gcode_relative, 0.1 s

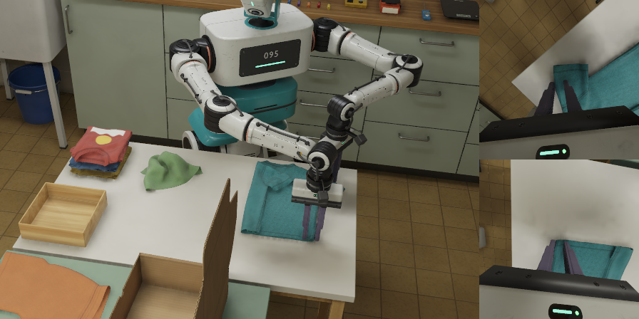R 610 -83 14, 3 -2 -100, -55 -84 1, 22. L 420 87 14, 0 0 -100, 45 -89 1, 24. Base. Camera 1663 -810 1184, -73 35 -59, 41 91 3

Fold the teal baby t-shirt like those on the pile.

T1 G91 G1 X-0.2 Y-0.7 Z0.5 A0.1 B0.2 C0.0 S14.7
T2 G91 G1 X0.8 Y-0.6 Z-0.4 A0.0 B0.0 C0.0 S15.7
